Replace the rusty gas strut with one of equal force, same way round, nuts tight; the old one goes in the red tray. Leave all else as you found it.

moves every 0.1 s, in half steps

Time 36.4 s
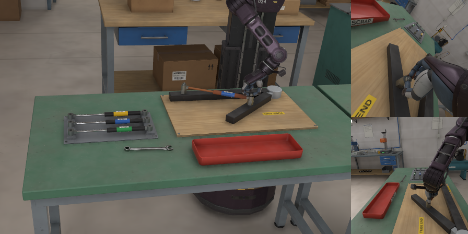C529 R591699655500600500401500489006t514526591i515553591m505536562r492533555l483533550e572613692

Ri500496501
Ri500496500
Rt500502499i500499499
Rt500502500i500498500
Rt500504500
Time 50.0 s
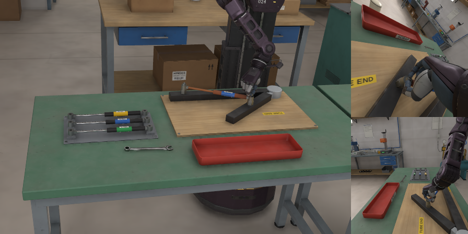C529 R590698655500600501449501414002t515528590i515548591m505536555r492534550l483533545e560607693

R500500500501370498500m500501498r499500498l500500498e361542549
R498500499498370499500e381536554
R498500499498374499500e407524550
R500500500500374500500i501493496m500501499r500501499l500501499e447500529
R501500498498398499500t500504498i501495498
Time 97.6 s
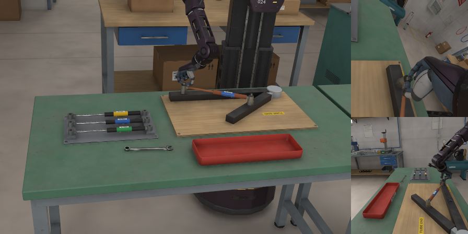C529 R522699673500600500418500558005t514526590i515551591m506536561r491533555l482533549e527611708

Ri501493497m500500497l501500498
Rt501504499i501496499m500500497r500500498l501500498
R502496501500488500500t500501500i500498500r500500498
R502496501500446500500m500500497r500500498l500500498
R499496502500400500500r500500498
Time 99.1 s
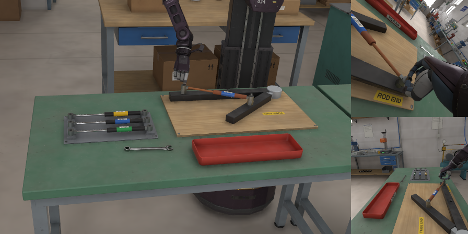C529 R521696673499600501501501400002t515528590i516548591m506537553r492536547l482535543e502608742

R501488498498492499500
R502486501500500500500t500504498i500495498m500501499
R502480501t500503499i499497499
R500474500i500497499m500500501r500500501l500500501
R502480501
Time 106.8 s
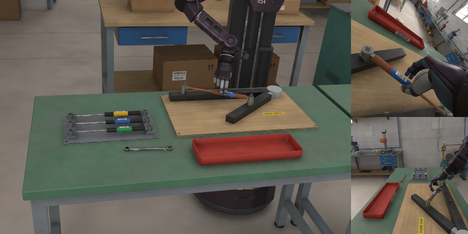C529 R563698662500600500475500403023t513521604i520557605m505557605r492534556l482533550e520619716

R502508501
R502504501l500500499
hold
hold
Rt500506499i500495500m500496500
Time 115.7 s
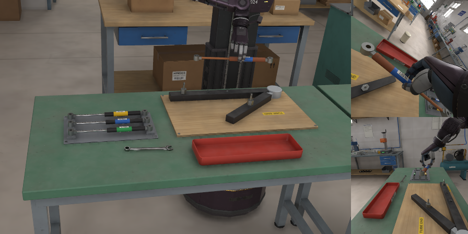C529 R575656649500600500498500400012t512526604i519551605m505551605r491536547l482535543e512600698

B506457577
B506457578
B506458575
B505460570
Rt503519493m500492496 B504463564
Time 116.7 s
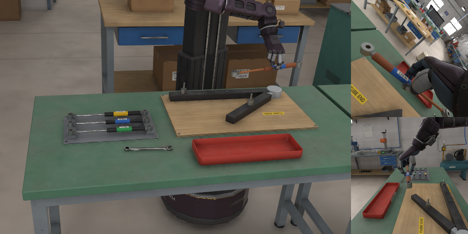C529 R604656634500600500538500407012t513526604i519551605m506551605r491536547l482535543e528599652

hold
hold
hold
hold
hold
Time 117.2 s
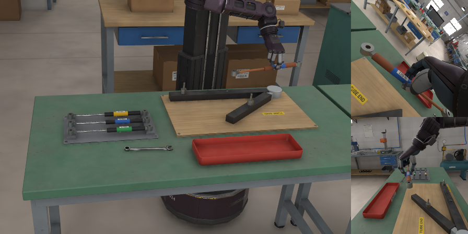C529 R604656634500600500537500407012t513526604i519551605m506551605r491536547l482535543e528599652

hold
hold
R501500503
R501508503e500512500
R501522503e497524501
R501538503e497538501
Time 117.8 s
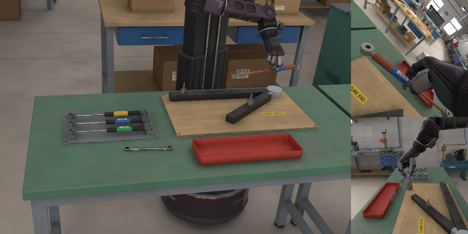C529 R604659634500600500537500407012t513526604i519551605m506551605r491536547l482535543e528602652

R501552503e497548501
R501558503e498554499
R501548503e497546501
R501540503e497542501
R501538503e497542501
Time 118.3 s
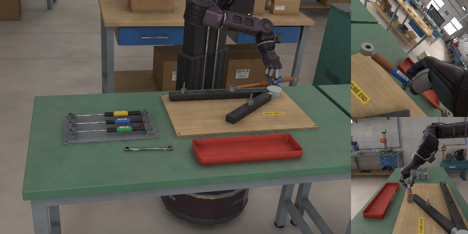C529 R604672634500600500537500407012t513526604i519551605m506551605r491536547l482535543e528613652

R500544504e497548501
R501546503e497550501
R499544502e497548501
R499532502e495540502
R501518503e497526501
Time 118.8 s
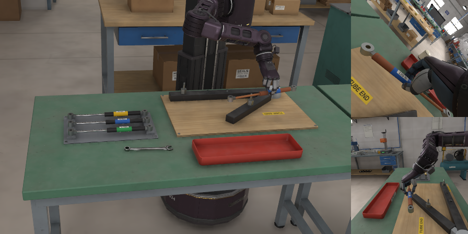C529 R604682634500600500537500407012t513526604i519551605m506551605r491536547l482535543e528625652

hold
hold
hold
hold
hold
R493504481498502499500
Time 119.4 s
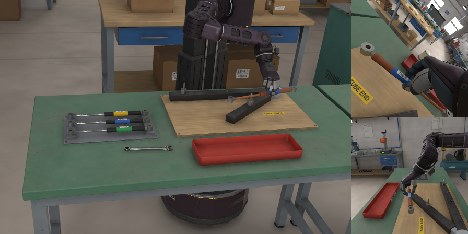C529 R604683634500600500537500407012t513526604i519551605m506551605r491536547l482535543e528626652

R484510458497504501500
R475516434496506500500
R470520421496508500500
R466524405494510499500
R463524398494510499500
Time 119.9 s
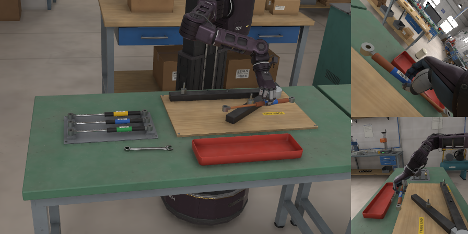C529 R598687617500600497532498405012t513526604i519551605m506551605r491536547l482535543e525628653

R462526395494510499500
R461526392494510499500
R464526396492510499500
R465524398492510499500
R470520412494510499500
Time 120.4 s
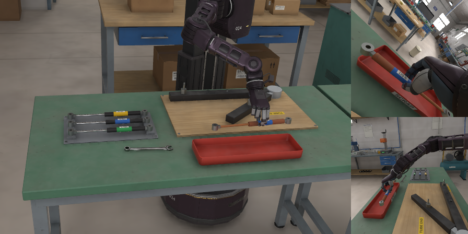C529 R588694590500600493524493403012t513526604i519551605m506551605r491536547l482535543e528632652

R474516427494508499500
R481512445496506500500
R485508460496504500500
R494502480
R498498495497502501500
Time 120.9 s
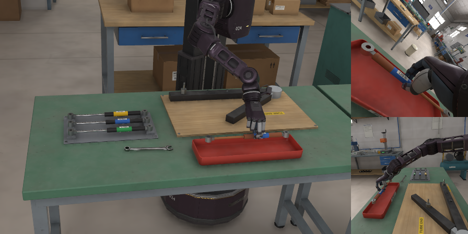C529 R584698576499599490519490402012t513526604i519551605m506551605r491536547l482535543e534635650

hold
hold
hold
hold
R506514507500498500500t501519494i499489496
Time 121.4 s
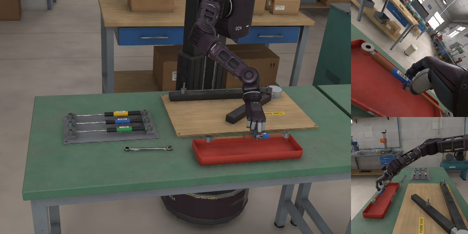C529 R584698576499599489519490402012t513526604i519551605m506551605r491536547l482535543e535635650

R509534509e513512500
R509546509500498500500e518516499
R504546506
R502540505t503520492i498490496m499492496
R500532504
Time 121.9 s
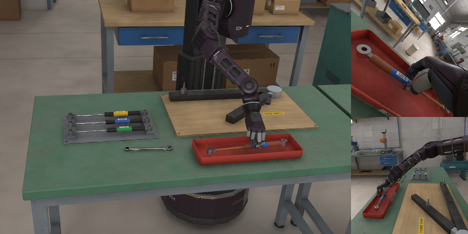C529 R585709577499599489520490403012t512526605i521550605m506551605r491536547l482535543e538639650

R501524503
R501518503t503515495i498493497m499494497
Rt501505499i499498499m500498499
Rt500499500i500501500m500501500
Rt500497500i500503500m500503500
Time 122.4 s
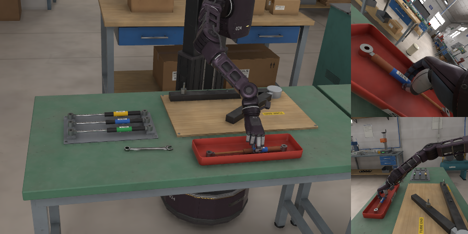C529 R585712577499599489520490403015t512524605i520551605m506552605r491536547l482535543e540642650

R500498504t500495500i501505500m500505500
Rt500491500i500510500m500509500r500498502l500500501
Rt500493500m500507501r500499503l500498504
R499498502t500496500r500498506l500499503
Ri499502500
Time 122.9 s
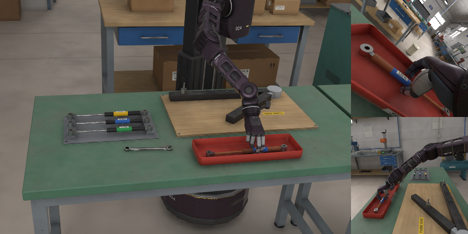C529 R585712577499599489520490403032t512516604i521562605m506561605r491534552l481534546e540642650

Rt501500500r500500503l501499503
Rr500500502
Rr500500502l501499503
hold
hold
R501480503
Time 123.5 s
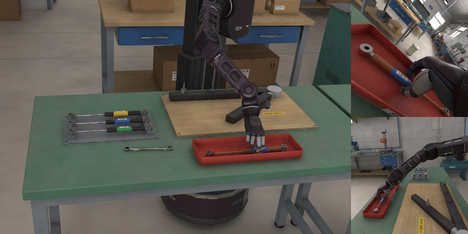C529 R585712577499599489520490403032t513516604i520562605m506561605r491534555l482532550e540642650

R501460503
R498434504
R496418509500498500500
R481416533503488499500
R462430560506478501500
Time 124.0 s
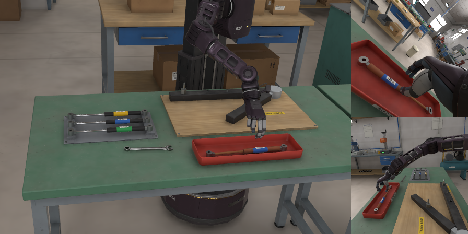C529 R583696581500600490525491404032t513516604i520562605m506561605r491534555l482532550e532634651

R441460585510470502500
R435488596512464503500
R438504593511466500500
R448506580509470500500
R461506561508478501500
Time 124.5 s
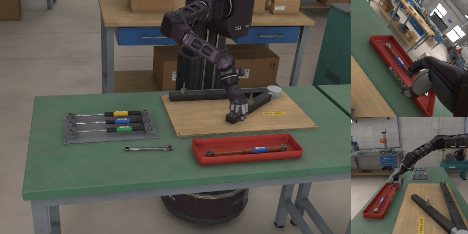C529 R569693601500600497549497413032t513516604i520562605m506561605r491534555l482532550e507630661

R473506545506484501500
R484504526504492500500
hold
R501500503502498501500
hold
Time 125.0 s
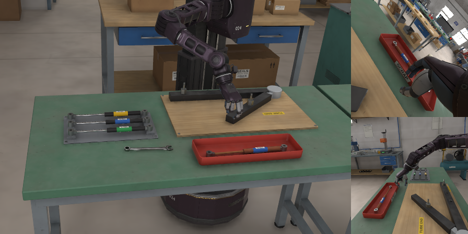C529 R566694606500600500554500416032t513516604i520562605m506561605r491534555l482532550e502630665

hold
hold
B499498497
B496490489
B491478477
B485467465
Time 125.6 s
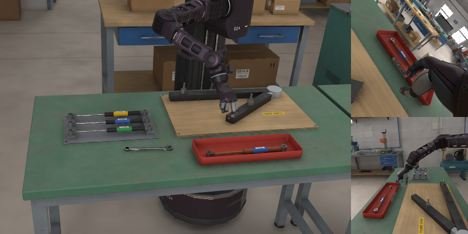C529 R558693604499600500551500414032t513516604i520562605m506561605r491534555l482532550e494630665

B481459457
B478452450
B477449445
B476448443
B477450446
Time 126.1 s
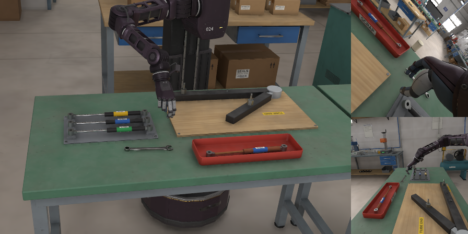C529 R500694602500600500535500406032t513516604i520562605m506561605r491534555l482532550e450630673

B479454452
B482461458
B486470467
B491481479
B496492491
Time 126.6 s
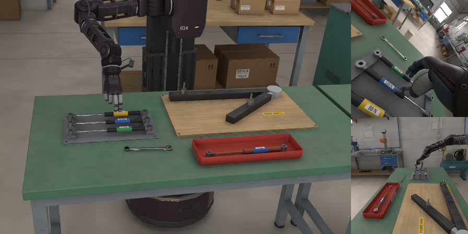C529 R457694608501600500521500402032t513516604i520562605m506561605r491534555l482532550e419630685

hold
hold
hold
hold
hold
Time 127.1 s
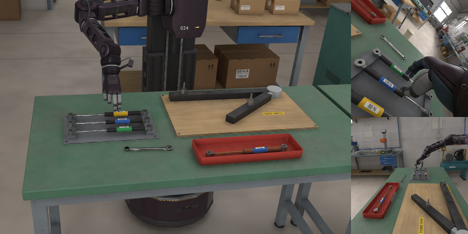C529 R458694608500600500521500402032t513516604i520562605m506561605r491534555l482532550e419630685

hold
hold
R505520504
R506540507
R507554508
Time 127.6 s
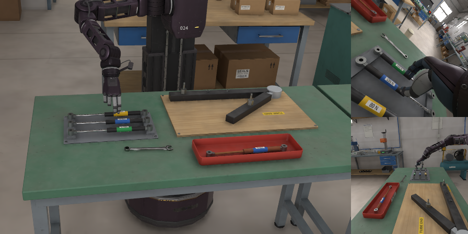C529 R458698608500600500521500402032t513516604i520562605m506561605r491534555l482532550e419631685

R507552508
R506548507
R505540504500498500500
R503530503
R502520501
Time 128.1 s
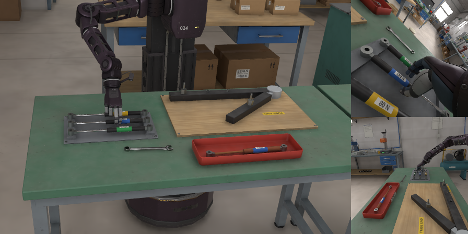C529 R459709609500600500522500402032t513516604i520562605m506561605r491534555l482532550e421633682

R502510501
hold
hold
Rt500505500i500496500m500495500
hold
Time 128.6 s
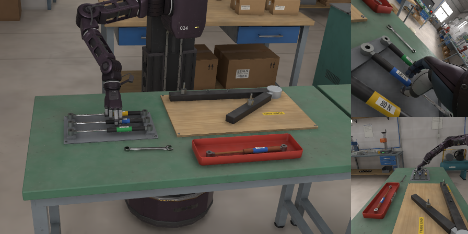C529 R459710609500600500522500402028t513519604i520560605m506559606r491534555l482532550e421634681

Rt500505500i500496500m500494500
Rt500504500i500496500m500494500
Rt500504500i500496500m500494500
Rt500504500i500496500m500494500
Rt500502500i500496500m500494500
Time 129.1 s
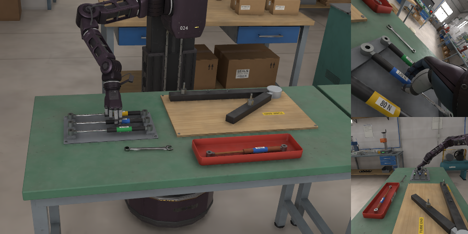C529 R459710609500600500522500402016t513524605i520554605m506551606r491534555l482532550e421634681

Rt500499500i500496500m500499499
Ri500495500
Ri500495500
Ri500497500
Rt500508498i500499499m499497499
Rt501514496i499497498m499494498r500500498l500501498
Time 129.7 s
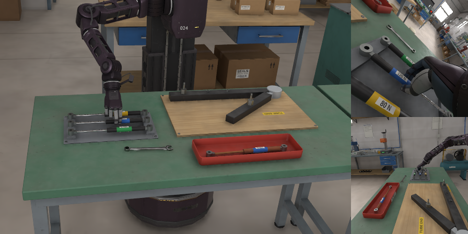C529 R459710609500600500522500402014t513523605i520550605m505550605r491534555l482532550e421634681

Rt501518495i499494497m499493497l501500498
Rr500500497l501500498
Rt501515496m500493497l501500498
Rr500500498l500500498
Rr500500498l500500498
hold
Rr500500498l500500498
R502492501
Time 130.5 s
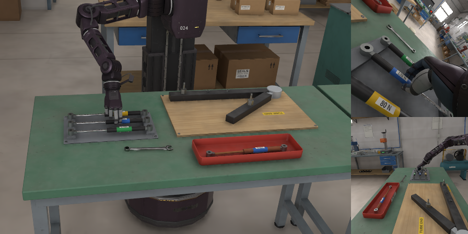C529 R459710609500600500522500402013t513525604i520550605m506550605r492534550l482533545e421634681

R502478501r500500498l500501499
R505454502
R511432505
R536430512499504502500m499492497r500501499l500501499
R573446522500508500500
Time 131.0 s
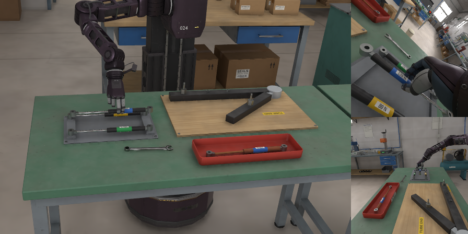C529 R463698611500600500520500402012t513525604i520550605m505550605r492534549l482534544e419631684

R607468531500510500500
R622486536500512500500
R624496537500512500500r500501499l500501500e550502439
R625500539500512500500e562500431
R615498537500512500500e567504434
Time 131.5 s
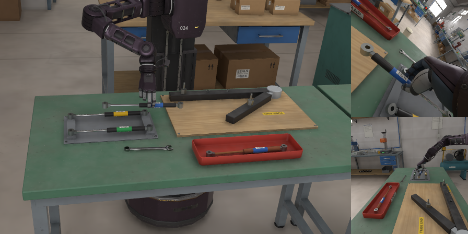C529 R492695619500600500510500401012t513524604i520550605m505550605r492535548l482535543e429632672

R603498534500510500500
R581498526501508498500
R562498519501506498500
R538498513500504500500
R518498508
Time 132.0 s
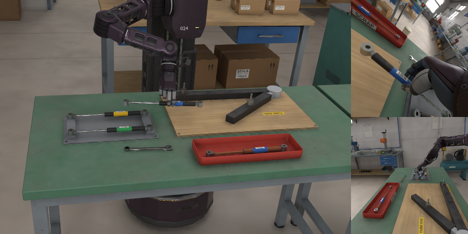C529 R508695624500600500504500400012t513524604i520550605m505550605r492535547l482535543e442634662

hold
R501498503
hold
hold
R502490501e497490501
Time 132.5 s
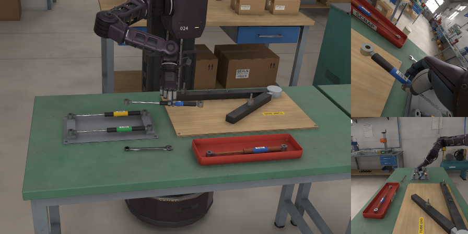C529 R509695624500600500504500400012t513524604i520550605m505550605r492535547l482535543e443634661

R502476501e499476502
R501460503e499460502
R501446503e499450502
R501438503e497444501
R501442503e495448502
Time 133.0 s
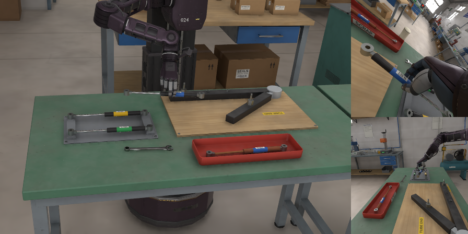C529 R509684624500600500504500400012t513524604i520550605m505550605r492535547l482535543e443624661

R501448503t502514496i498493498m500492496r500501499e497452501
R501452503e499456502
R502450501e497452501
R501456503e499456502
R501458503e499456502
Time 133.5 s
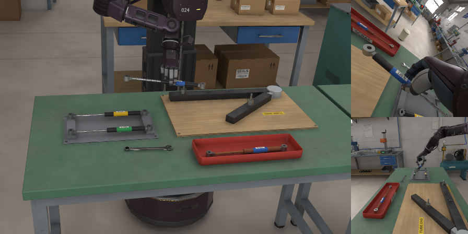C529 R509672624500600500505500400012t514524604i519550605m506549605r492536547l482535543e443613661

R503466503e502460501
R504478502e503474499
hold
hold
hold
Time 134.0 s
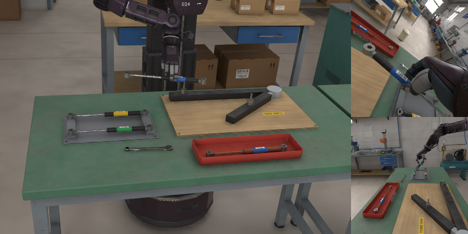C529 R509669624500600500505500400012t514524604i519550605m506549605r492536547l482535543e443607661

hold
R501496503t500514495
B500503499
B499510496
B498521491
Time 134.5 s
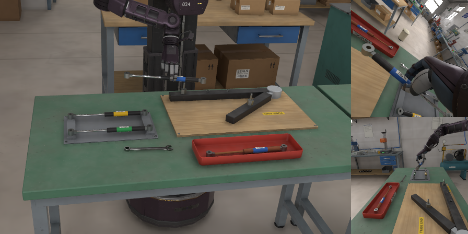C529 R509669625500600500504500400012t513524604i519550605m506549605r492536547l482535543e444607662

B498531486
B498541482
B497548479
B496556475
B496562472
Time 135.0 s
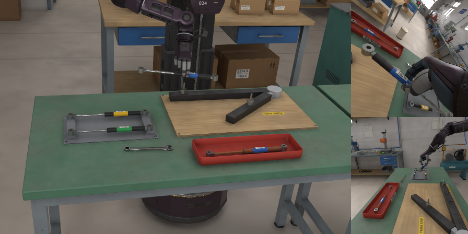C529 R522669636500600500496500400012t513524604i519550605m506549605r492536547l482535543e458607676

B496566471
B496568470
B496569470
B497569469
B497568470
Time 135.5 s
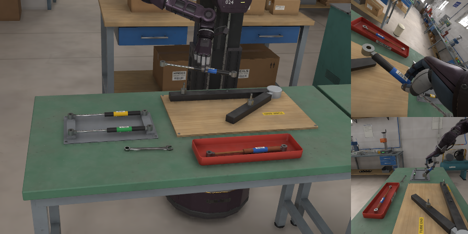C529 R542669651500600500485500401012t513524604i519550605m506549605r492536547l482535543e483607698

B496563472
B496558474
B497552477
Rt500514496i500494498m499492496 B497544480
B497535485
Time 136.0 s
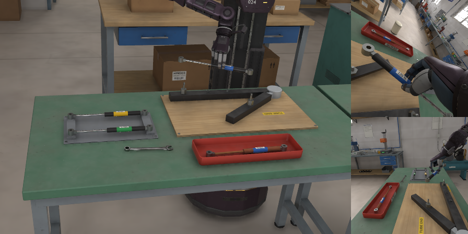C529 R559669660500600500477500403012t513524604i520550605m505549605r492536547l482535543e504607713

B498526488
B499516493
hold
hold
hold
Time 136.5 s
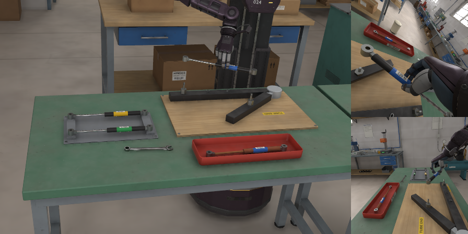C529 R562669662500600500475500403012t513524604i520549605m505549605r492536547l482535543e510607716

hold
hold
hold
hold
hold
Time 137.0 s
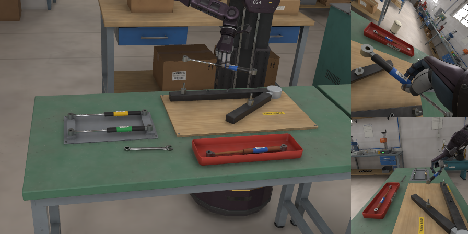C529 R562669662500600500475500403012t513524604i520549605m505549605r492536547l482535543e510607716

R503520503
R506542505
R509560504
R507566503500498500500
R506562505
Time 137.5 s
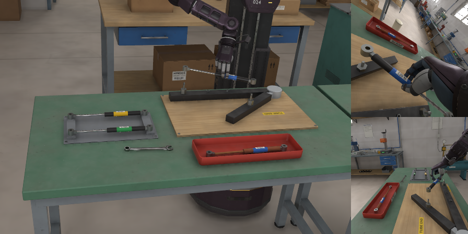C529 R563681662500600500475500403012t513524604i520549605m505549605r492536547l482535543e512612715

R504552506
R505538504
R505526504
R504512502499500502500
hold
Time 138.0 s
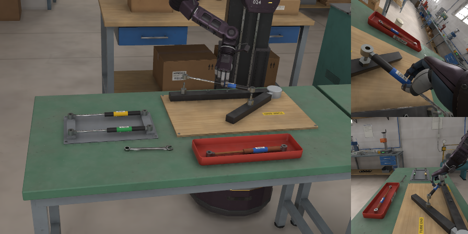C529 R563689662499600500476500403012t513524604i520549605m505549605r492536547l482535543e514617714

hold
hold
R503502503
R503506503501500503500
R503508503
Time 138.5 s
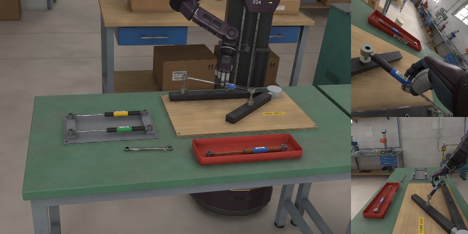C529 R563690663498600500476500403012t513524604i520549605m505549605r492536547l482535543e514618714

R504506502501500503500
R503502499501500503500
R501500498501502503500
R501500498
R501500498500502500500
